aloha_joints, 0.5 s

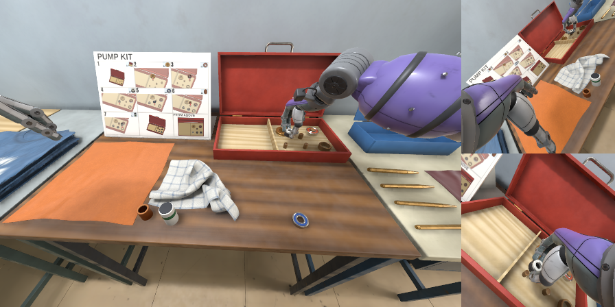R joints 126 45 -83 93 67 -68 41, 647 -166 877, 0 0 -100, 98 18 0, 23, tips 15 27 124, 24 64 125, 7 65 125, -10 43 57. L joints 143 101 -71 122 107 -84 0, 378 369 994, 0 0 -100, -91 42 0, 96, tips 15 12 123, 21 -106 124, 4 -106 125, -13 -107 122. Torso joints 264. Base. Head 3 41. Camera 212 4 1154, 75 4 -66, 5 -100 0
[2.501, 1.767, -1.243, 2.127, 1.875, -1.473, 0.005, 1.00, 0.015, 0.012, 0.123, 0.021, -0.106, 0.124, 0.004, -0.106, 0.125, -0.013, -0.107, 0.122, 2.203, 0.785, -1.443, 1.624, 1.172, -1.191, 0.710, 0.24, 0.015, 0.027, 0.124, 0.024, 0.064, 0.125, 0.007, 0.065, 0.125, -0.010, 0.043, 0.057, 0.264, 0.000, 0.000, 0.000, 0.052, 0.721]

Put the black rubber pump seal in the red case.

[2.501, 1.767, -1.243, 2.127, 1.875, -1.473, 0.005, 1.00, 0.015, 0.012, 0.123, 0.021, -0.106, 0.124, 0.004, -0.106, 0.125, -0.013, -0.107, 0.122, 2.148, 0.791, -1.454, 1.638, 1.121, -1.148, 0.735, 0.08, 0.015, 0.035, 0.122, 0.024, 0.061, 0.124, 0.006, 0.060, 0.123, -0.010, 0.043, 0.056, 0.264, 0.000, 0.000, 0.000, 0.051, 0.721]
